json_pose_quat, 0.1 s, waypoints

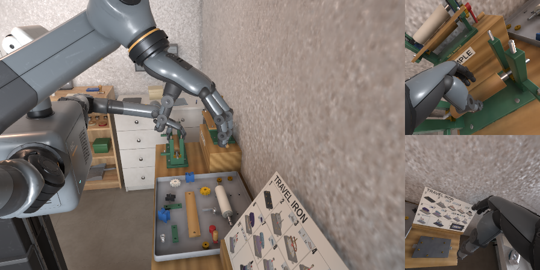R 413 -331 589, 0 0 -100, 91 -42 0, 96, tips 17 -13 122, 29 106 123, 6 107 125, -18 107 121. L 482 563 110, 0 1 -100, -100 8 0, 51, tips 17 -13 124, 27 -80 125, 6 -80 124, -16 -80 121. Base. Camera 340 -730 775, 20 88 -44, 97 -22 1
{"right": {"position": [0.413, -0.331, 0.589], "rotation": [0.002, -0.844, -0.537, 0.000], "gripper": 0.096, "thumb": [0.017, -0.013, 0.122], "index": [0.029, 0.106, 0.123], "middle": [0.006, 0.107, 0.125], "ring": [-0.018, 0.107, 0.121]}, "left": {"position": [0.482, 0.563, 0.110], "rotation": [0.006, -0.679, 0.734, 0.004], "gripper": 0.051, "thumb": [0.017, -0.013, 0.124], "index": [0.027, -0.080, 0.125], "middle": [0.006, -0.080, 0.124], "ring": [-0.016, -0.080, 0.121]}, "base": [0.000, 0.000, 0.000]}

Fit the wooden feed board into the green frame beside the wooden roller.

{"right": {"position": [0.412, -0.331, 0.589]}, "left": {"position": [0.481, 0.562, 0.121], "rotation": [0.005, -0.679, 0.734, 0.004], "gripper": 0.050, "index": [0.026, -0.081, 0.125], "ring": [-0.015, -0.080, 0.121]}}
